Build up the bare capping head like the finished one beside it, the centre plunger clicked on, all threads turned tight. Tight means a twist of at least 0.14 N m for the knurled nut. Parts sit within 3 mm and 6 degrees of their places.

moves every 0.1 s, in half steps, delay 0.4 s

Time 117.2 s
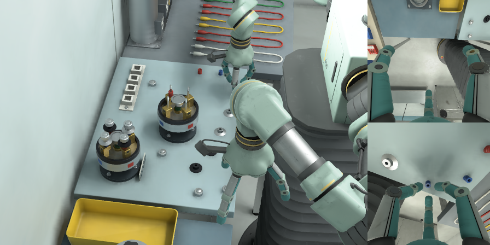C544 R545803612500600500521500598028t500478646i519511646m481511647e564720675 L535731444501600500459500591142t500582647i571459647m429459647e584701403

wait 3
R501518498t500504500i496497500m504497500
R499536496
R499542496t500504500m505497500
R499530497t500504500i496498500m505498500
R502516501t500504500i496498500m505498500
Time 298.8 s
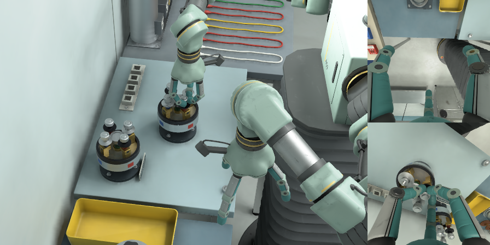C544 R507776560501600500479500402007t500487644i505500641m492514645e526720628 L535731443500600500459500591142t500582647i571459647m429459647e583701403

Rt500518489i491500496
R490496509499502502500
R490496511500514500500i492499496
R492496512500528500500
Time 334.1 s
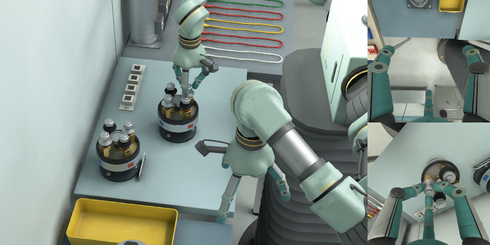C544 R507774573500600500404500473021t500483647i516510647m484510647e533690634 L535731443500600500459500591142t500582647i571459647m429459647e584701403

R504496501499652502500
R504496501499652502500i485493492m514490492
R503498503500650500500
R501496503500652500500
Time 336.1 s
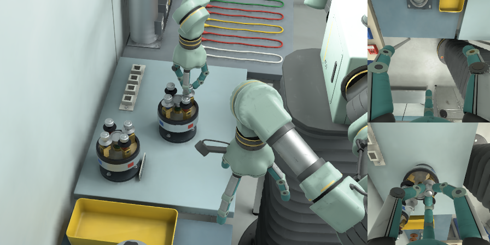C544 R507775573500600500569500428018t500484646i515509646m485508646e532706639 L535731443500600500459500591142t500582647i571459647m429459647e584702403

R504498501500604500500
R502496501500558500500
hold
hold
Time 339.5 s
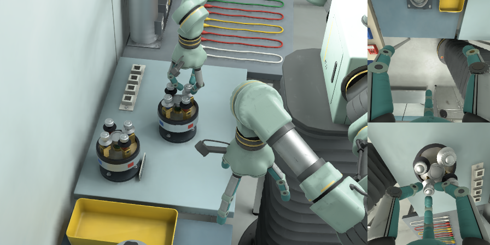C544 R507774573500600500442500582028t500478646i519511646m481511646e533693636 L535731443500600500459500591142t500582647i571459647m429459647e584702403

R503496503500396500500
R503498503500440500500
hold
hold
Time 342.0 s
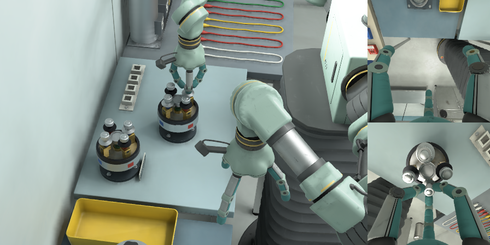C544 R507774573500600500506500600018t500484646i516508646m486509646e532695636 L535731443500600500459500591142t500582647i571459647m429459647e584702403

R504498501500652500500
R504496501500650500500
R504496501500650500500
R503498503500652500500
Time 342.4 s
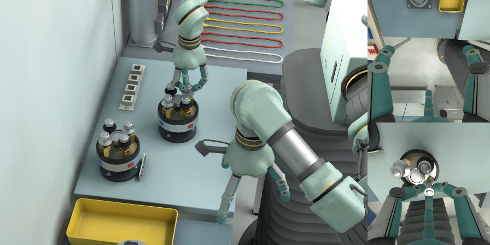C544 R507774573500600500579500561018t500483646i516508646m486508646e532698637 L535731443500600500459500591142t500582647i571459647m429459647e584702403

R502498501500652500500
R502498501500652500500e497524501
R502498501500652500500
R503498503500652500500
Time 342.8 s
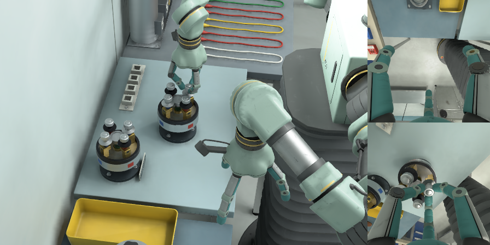C544 R507774573500600500598500483018t500483646i515509646m485508646e532703638 L535731443500600500459500591142t500582647i571459647m429459647e584702403

R504498501500650500500
R503498503500650500500
R502498501500644500500
R501496503500606500500i485493492
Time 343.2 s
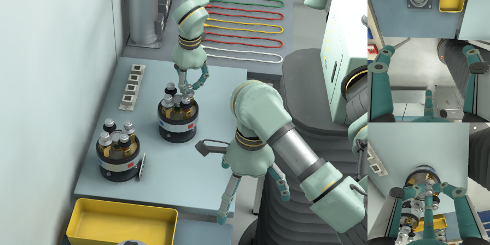C544 R507775573500600500552500415018t500483646i515509646m485508646e531707639 L535731443500600500459500591142t500582647i571459647m429459647e584702403

hold
hold
hold
hold
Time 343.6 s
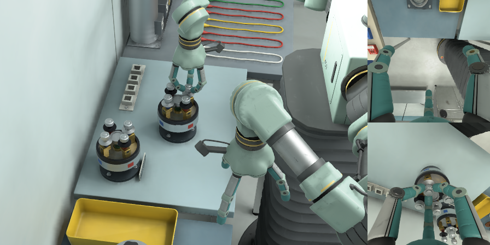C544 R507775573500600500473500404018t500483646i515509646m485508646e531712639 L535731443500600500459500591142t500582647i571459647m429459647e584702403

hold
Rt500506497i492496496m507495496
R504498501500490500500t500499500i499500500m501500500
R504498501500452500500t500498500i501501500m499501500
R504498501500406500500t500498500i502501500m498501500
R504498501500370500500t500498500i502501500
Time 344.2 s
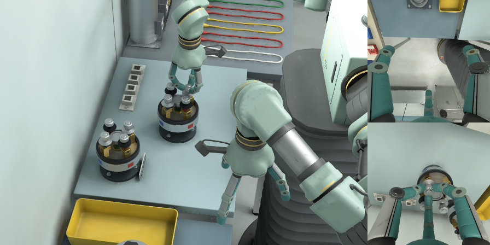C544 R507775573500600500458500409018t500483646i515508646m485508646e531714639 L535731443500600500459500591142t500582647i571459647m429459647e584702403

R504498501498354499500m499501500
R503498503498350499500
R501498503498348499500i500500499
R501498503500348500500i499500500
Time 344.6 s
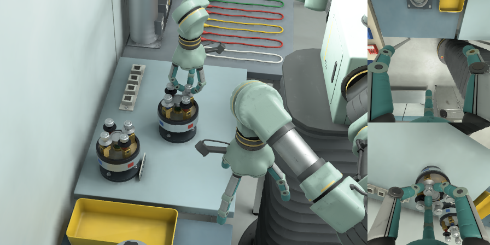C544 R507775573500600500486500401023t500481646i517510646m483509646e531713639 L535731443500600500459500591142t500582647i571459647m429459647e584702403

R502496501499348502500t500499500i500501500m499501500
R504496501499348502500i501501501
R504496501499348502500m499501500
R503498503500348500500t500499500
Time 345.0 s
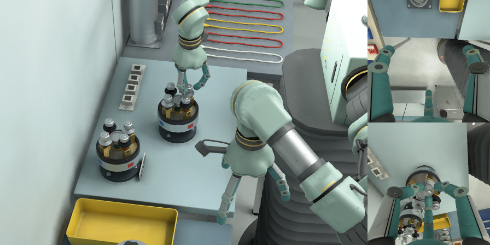C544 R507775573501600500564499423025t500479646i518510646m482510646e531708639 L535731443500600500459500591142t500582647i571459647m429459647e584702403

R501498503500348500500
R501498503500348500500i501500500m499501500
R501498503500348500500
R503498503500348500500
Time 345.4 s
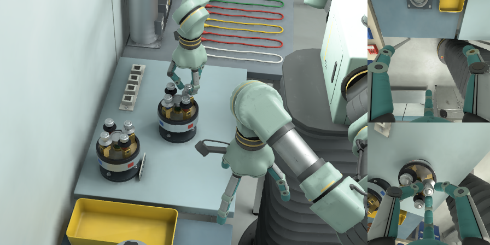C544 R507774573500600500600500497027t500479646i518511646m481510646e532703638 L535731443500600500459500591142t500582647i571459647m429459647e584702403

R502498501500348500500
R502496501498348499500
R502498501498348499500
R503496503498348499500
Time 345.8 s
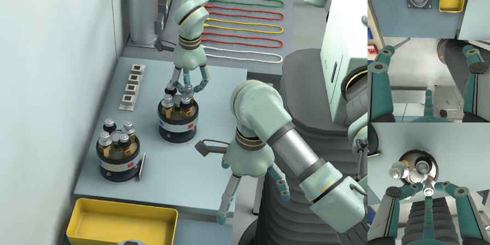C544 R507775573500600500569500573028t500478646i519511646m480511646e532699637 L535731443500600500459500591142t500582647i571459647m429459647e584702403

R503498503500348500500
R503498503500348500500
R502498501499348502500
R502498501500348500500
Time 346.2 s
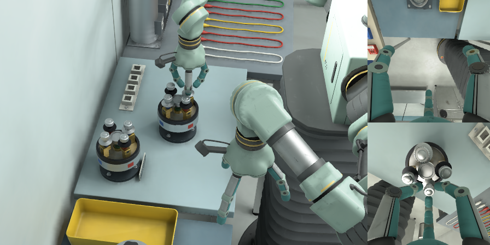C544 R507774573500600500491500600029t500478646i519511646m480511646e532695636 L535731443500600500459500591142t500582647i571459647m429459647e584702403

R502498501498348499500
R503498503500350500500
R501498503498356499500
R503498503500396500500
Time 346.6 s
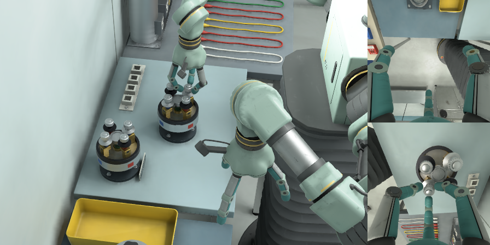C544 R507775573500600500420500560029t500478646i519511646m480511646e533692635 L535731443500600500459500591142t500582647i571459647m429459647e584702403

R502498501500440500500
hold
hold
hold
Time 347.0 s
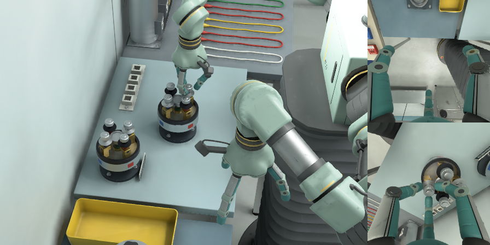C544 R507775573500600500402500482029t500478646i519511646m480511646e533690634 L535731443500600500459500591142t500582647i571459647m429459647e584702403

R503496503
Rt500504500i496498500m504498500
hold
R503498503500504500500t500504500i496498500
R502498501500506500500t500504500i496498500m504498500
R502498501500532500500t500502500i499500500m499500500e498502499
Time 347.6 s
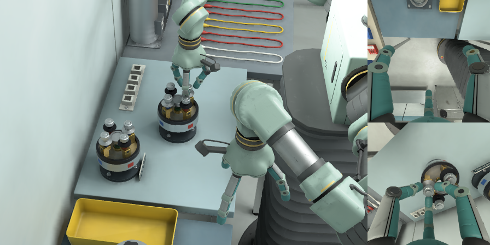C544 R507775573500600500406500465029t500478646i519511646m480511646e533690634 L535731443500600500459500591142t500582647i571459647m429459647e584702403

R501498503500574500500t500504498i494497497m506496497
R503500503500616500500t500508496i488493493m512492493
R503500503500640500500t500512494i483491490m517490490
R503498503500648500500m516490491
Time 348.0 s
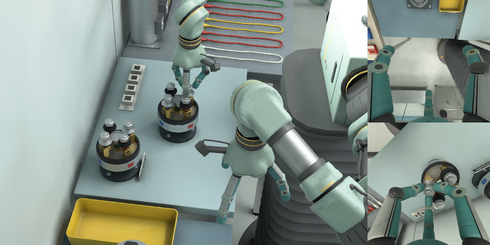C544 R507774573500600500406500467022t500482647i516509647m483510647e533689634 L535731443500600500459500591142t500582647i571459647m429459647e584702403

R503498503500650500500i483494492
R503498503499652502500m514490492e499512504
R503498503500652500500
R503498503500652500500
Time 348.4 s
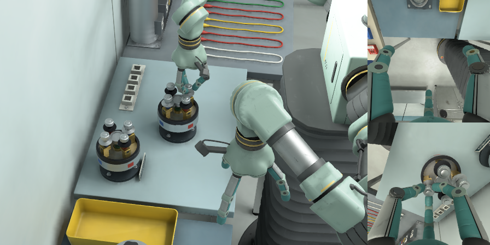C544 R507775573500600500401500517019t500483646i516507646m485510646e533691634 L535731443500600500459500591142t500582647i571459647m429459647e584701403

R503498503500652500500
R501498503502652501500
R503498503502652501500
R504498501500652500500
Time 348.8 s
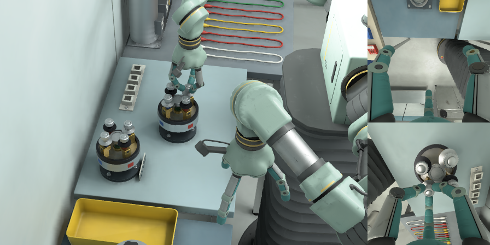C544 R507775573500600500446500584018t500484646i516507646m485510646e533693635 L535731443500600500459500591142t500582647i571459647m429459647e584702403

R504498501500652500500
R504498501500652500500i483495491m514490492
R501498503500650500500
R501498503500650500500
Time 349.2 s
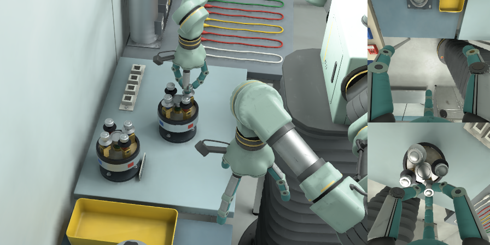C544 R507775574500600500527500596018t500484646i515507646m485509646e532696636 L535731443500600500459500591142t500582647i571459647m429459647e584702403

R502498501500650500500
R504498501500652500500
R504498501500652500500
R504498501500652500500
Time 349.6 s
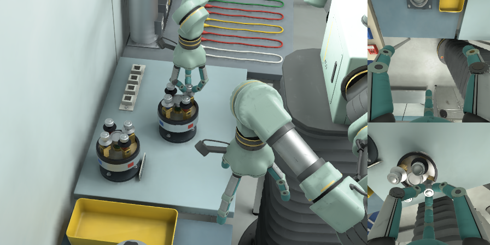C544 R507775574500600500585500553018t500484646i515508646m485509646e532700638 L535731443500600500459500591142t500582647i571459647m429459647e584702403

R504498501500652500500
R501498503500652500500
R501498503500652500500
R501498503500652500500
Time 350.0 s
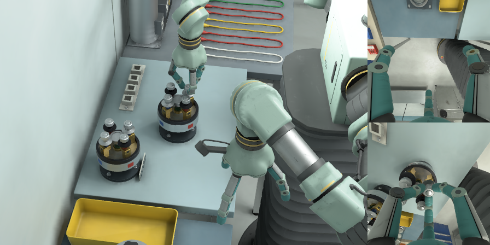C544 R507775574500600500593500462018t500484646i515508646m484509646e532704639 L535731443500600500459500591142t500582647i571459647m429459647e584702403

R502498501500652500500
R502498501500626500500e498524499
R502498501500580500500
R503498503500538500500i483495492
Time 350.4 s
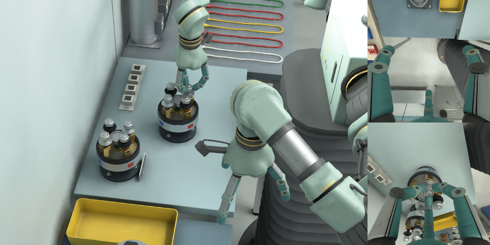C544 R507775574500600500543500410018t500484646i515508646m484509646e531709639 L535731443500600500459500591142t500582647i571459647m429459647e584702403

hold
hold
hold
R502498501500498500500t500508496i487496494m511492494
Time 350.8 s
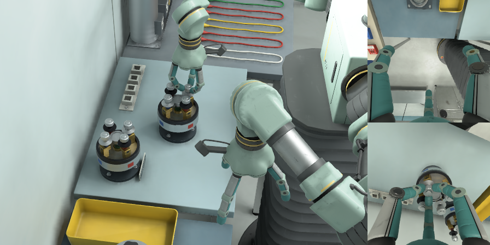C544 R507775574500600500462500407018t500484646i515508646m484509646e531714640 L535731443500600500459500591142t500582647i571459647m429459647e584701403

R502498501500490500500t500503499i496499498m504497498
R502498501500452500500t500499500i501500500m499500500
R501498503500408500500t500498500i502501500m498501500
R502498501500374500500t500497500i502501500m498501500
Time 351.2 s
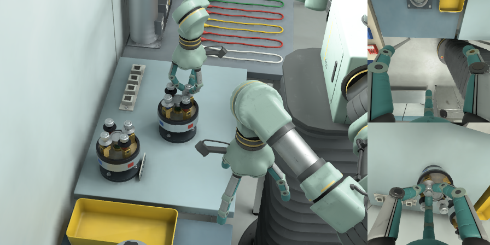C544 R507775574500600500457500410018t500484646i514509646m484509646e531714640 L535731443500600500459500591142t500582647i571459647m429459647e584701403

R502498501498360499500
R502498501498356499500i501501500
R501498503498354499500m501500500
R501498503499352502500t500499500i501501500m500501500
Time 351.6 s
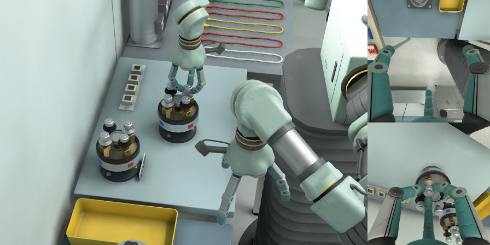C544 R507775574500600500485500401023t500482646i516509646m482510646e531712639 L535731443500600500459500591142t500582647i571459647m429459647e584701403

R502498501499352502500
R504498501499352502500t500498500i502501500
R504496501500354500500m499500500
R502496501500354500500
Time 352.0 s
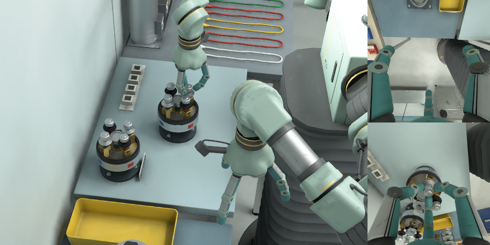C544 R507775573501600500561500420025t500480646i517510646m482510646e531708639 L535731443500600500459500591142t500582647i571459647m429459647e584701403

R501498503500354500500
R501498503500354500500
R501498503500354500500
R503498503500354500500
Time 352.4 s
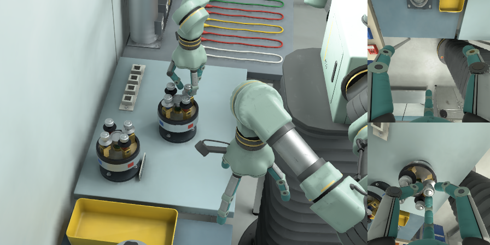C544 R507775573500600500599500490028t500478646i519511646m481511646e532703638 L535731443500600500459500591142t500582647i571459647m429459647e584701403

R504498501500354500500
R504498501498352499500
R504498501498352499500
R501498503498352499500
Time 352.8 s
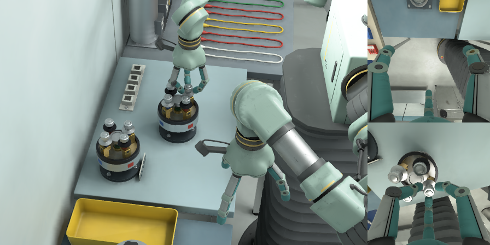C544 R507775573500600500576500565029t500478646i519511646m481511646e532699637 L535731443500600500459500591142t500582647i571459647m429459647e584701403

R501498503500354500500
R501498503499354502500
R504498501500354500500
R502498501500354500500
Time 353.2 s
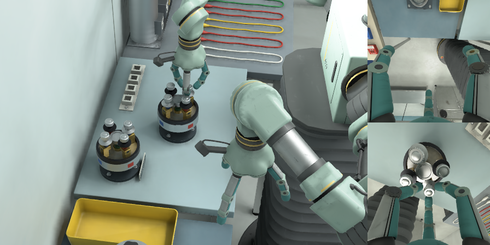C544 R507775573501600500504500600029t500478646i519511646m481511646e532696636 L535731443500600500459500591142t500582647i571459647m429459647e584701403

R502498501500360500500
R501498503498398499500
hold
hold
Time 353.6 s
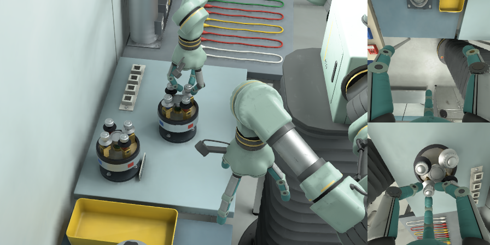C544 R507775573500600500430500571028t500478646i519511646m481511646e532693635 L535731443500600500459500591142t500582647i571459647m429459647e584701403

hold
hold
hold
Rt500504500i497498500m504498500
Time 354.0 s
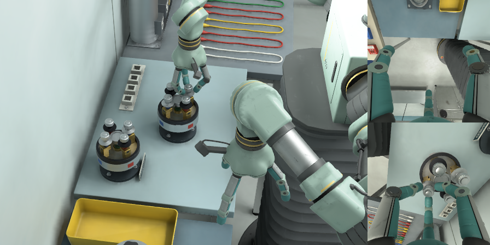C544 R507775573500600500403500525028t500478646i519511646m481511646e532691634 L535731443500600500459500591142t500582647i571459647m429459647e584701403

hold
R504498501500504500500
R504498501500514500500t500504500i497498500m504498500
R504498501500550500500t500499500i497498500m499500500
R504498501500592500500t500499500i499500500m501499500
R503498503500624500500t500508496i489494494m512493493
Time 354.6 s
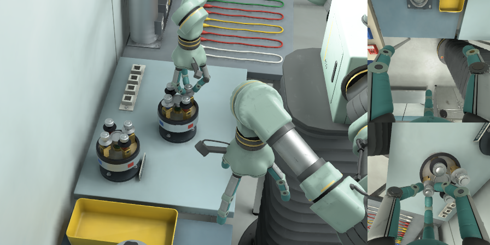C544 R507775573501600500403501525024t500480646i518510646m483510646e533691634 L535731443500600500459500591142t500582647i571459647m429459647e584701403

R503498503502640501500t500518491i480489487m522487486
R503498503502644501500t500523488i473485481m528483480e497512501
R504498501500644500500t500516492i480489488m520487488
R502496501499644502500t500517492i479489487m520486487
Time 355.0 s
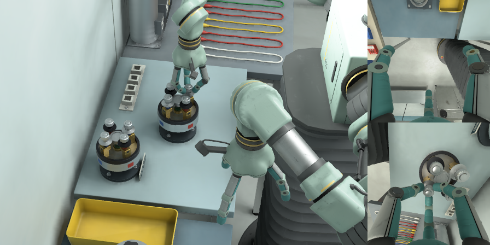C544 R507775573501600500407501537022t500481647i516509647m483510647e532692635 L535731443500600500459500591142t500582647i571459647m429459647e584701403

R502496501500644500500t500515492i480490488m518487488
R502496501500644500500m519487488
R502498501500646500500t500518490i477489485m521485485
R503498503500646500500t500520489i475487483m524484483
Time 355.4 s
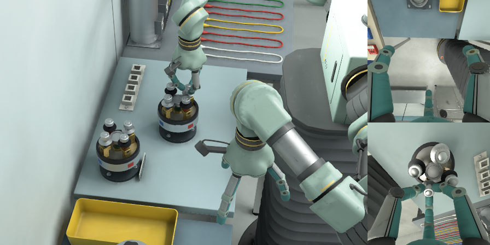C544 R507775573501600500468500595017t500483645i515507645m487509645e532694635 L535731443500600500459500591142t500582647i571459647m429459647e584701403

R503498503500646500500t500521488i474486482m525483481
R503496503500644500500
R504496501500644500500
R504496501500644500500
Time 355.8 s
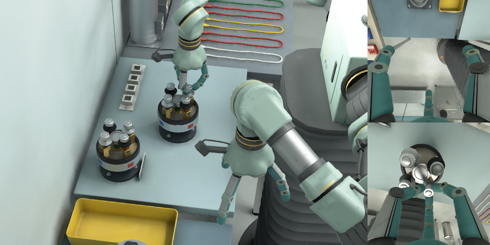C544 R507775573500600500545500589017t500483645i515508645m486509646e532697637 L535731443500600500459500591142t500582647i571459647m429459647e584701403

R504498501500644500500t500515492i480490488m519487487
R502498501501644498500t500516492i479490487m520486487e496520499
R502498501501644498500t500519490i476488485m523485484
R501498503501646498500t500521488i474487482m525483481
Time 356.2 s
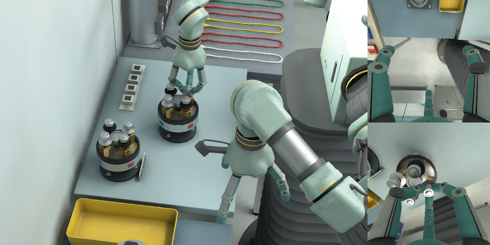C544 R507775573500600500592500538017t500484645i514508645m486509646e532701638 L535731443500600500459500591142t500582647i571459647m429459647e584701403

R504498501500646500500
R503498503500646500500
R504496501500636500500
R504496501500600500500t500515492i480490488m519486487
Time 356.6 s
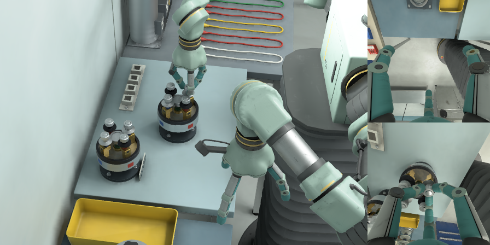C544 R507775573500600500587500451017t500483645i514508645m486509646e532705639 L535731444500600500459500591142t500582647i571459647m429459647e584702403

Rt500516492i478491487m519484487
R504496501500522500500t500519490i474492485m520481485
Rt500521488i471492482m522478482
hold
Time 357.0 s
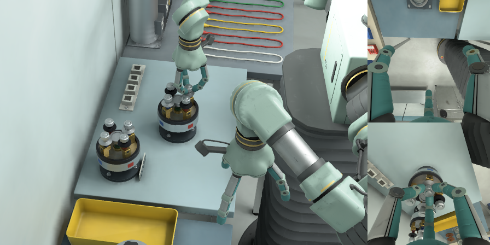C544 R507775573500600500526500403017t500484645i515507645m487510645e531709639 L535731443500600500459500591142t500582647i571459647m429459647e584702403

Ri472493483m522477481
Ri472494483
hold
Rt501521488i472495483m521476481
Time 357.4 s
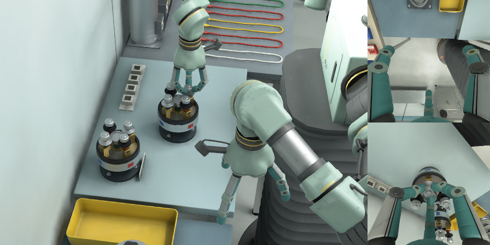C544 R507775573500600500502500400017t500483645i515505645m488512646e531711639 L535731443500600500459500591142t500582647i571459647m429459647e584702403

hold
Rt501521488i471495483m521475481
hold
Rt501521488i471496483m520474481
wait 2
R499496502500516500500
R499496502500530500500t501521488i471497483m520473480
R501496503500530500500
R502496501500520500500
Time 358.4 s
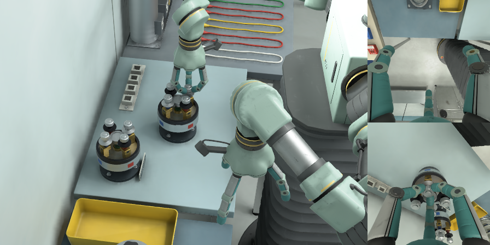C544 R507775573500600500502500400017t500483645i514505645m487511646e531711639 L535731443500600500459500591142t500582647i571459647m429459647e584702403

hold
hold
R501496503t501522488i476491485m519472481
hold
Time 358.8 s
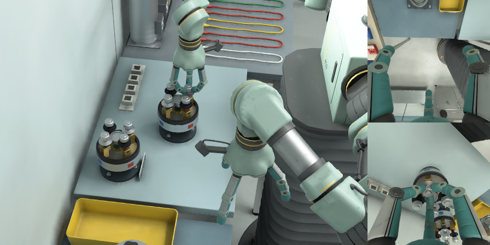C544 R507775573500600500491500400017t500483645i514506645m487511646e531712639 L535731443500600500459500591142t500582647i571459647m429459647e584702403

R501496503500510500500t501522487i478489485m520473480
R501496503500528500500
R501496503500534500500t501523487i479489486
R501496503500528500500
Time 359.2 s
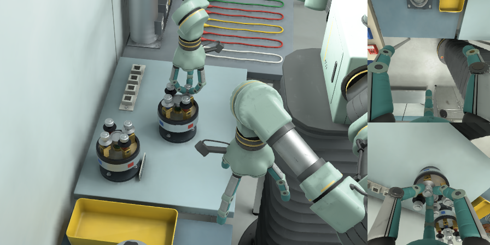C544 R507775573500600500488500401017t500483646i510511644m487510646e531712639 L535731443500600500459500591142t500582647i571459647m429459647e584701403

hold
hold
Rt501523487i479489486m519473480
hold
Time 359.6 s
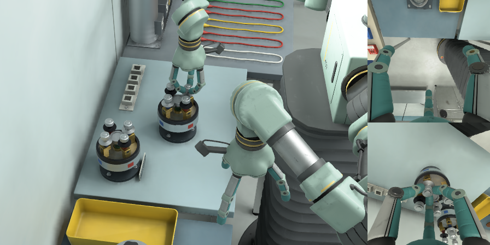C544 R507775573501600500479500402017t500482646i510510644m487510646e531712639 L535731443500600500459500591142t500582647i571459647m429459647e584701403

Rt501518491i484492491m518480485
Rt500506497i494497497m506493496
R503494505t500499500i500501500m499500500
Rt500498500i501501500m497500500
R503488503t500497500i502502500m496501500
R506470506499494502500t500496500i502502500m496501500
R511444512499484502500t500493500i509504500m491503500
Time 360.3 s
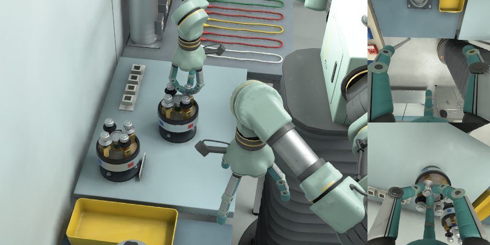C544 R507775573501600500473500404018t500481646i512509645m488511646e531713639 L535731443500600500459500591142t500582647i571459647m429459647e584701403

R523418527500456500500t500495500
R534404543500430500500i508502501m494501500
R547400556500408500500t500499500
R550406563500398500500
